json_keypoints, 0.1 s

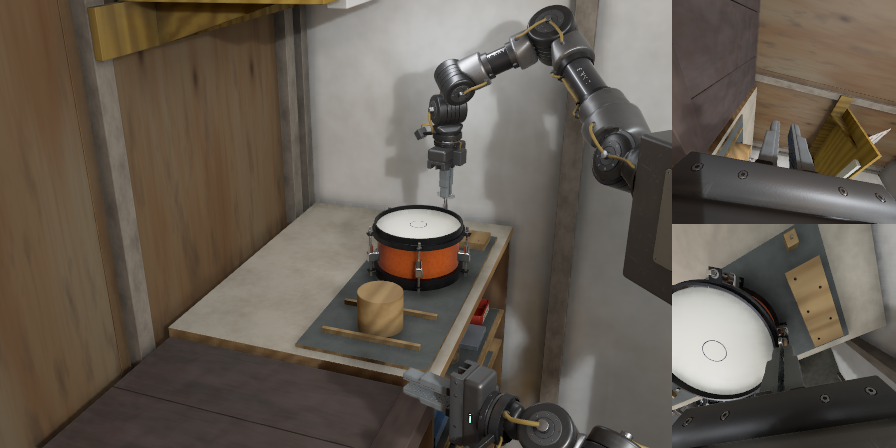R 189 -732 178, 0 0 -100, -83 -56 0, 4. L 618 -36 189, 51 -86 -2, 1 -1 100, 14. Camera 1016 764 821, -31 -87 -39, -94 35 -3
{"right": {"points": [189.6, -732.3, 297.7, 199.3, -725.2, 177.7, 179.7, -738.6, 177.7]}, "left": {"points": [557.4, 67.5, 191.2, 618.4, -36.2, 205.9, 618.0, -35.7, 172.4]}}

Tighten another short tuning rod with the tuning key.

{"right": {"points": [190.2, -732.2, 312.2, 198.6, -726.1, 192.3, 181.9, -737.8, 192.2]}, "left": {"points": [557.4, 67.8, 191.4, 618.3, -35.9, 206.2, 618.0, -35.4, 172.6]}}
